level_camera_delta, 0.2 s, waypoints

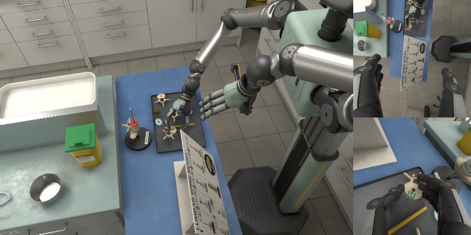R -65 1187 849, -40 65 -64, -92 -30 27, 28, tips 0 -25 145, 23 19 146, 0 21 146, -23 27 147. L 121 733 587, -28 93 23, 96 25 13, 126, tips 0 76 145, 23 -74 147, 0 -74 147, -23 -74 147. Base. Camera 1274, -3 79 61, 100 4 0

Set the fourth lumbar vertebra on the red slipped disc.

R481455499500511500485t500505499i500501500m500500500r500492498 L500500500 B500500500
